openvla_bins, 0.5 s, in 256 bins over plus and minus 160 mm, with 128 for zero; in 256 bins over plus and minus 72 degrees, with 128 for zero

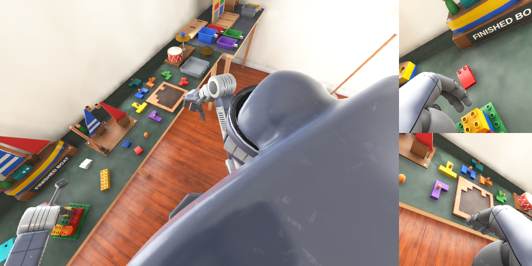R -25 -101 660, 0 50 87, -73 -59 34, 96, tips 15 -12 123, 21 106 124, 4 106 125, -13 107 122, -28 104 102. L -555 320 585, -2 49 87, 100 7 -2, 42, tips 15 -18 124, 24 -76 125, 6 -75 125, -10 -41 64, -22 -40 58. Base. Camera 724, 0 -50 -87

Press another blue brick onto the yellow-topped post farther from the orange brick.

128 128 128 128 128 128 255 128 128 128 128 128 128 128 128 128 128 128 128 128 128 128 176 80 144 128 133 137 112 128 128 128 128 128 128 128 128 128 128 128 129 128 129 130 128 128 128
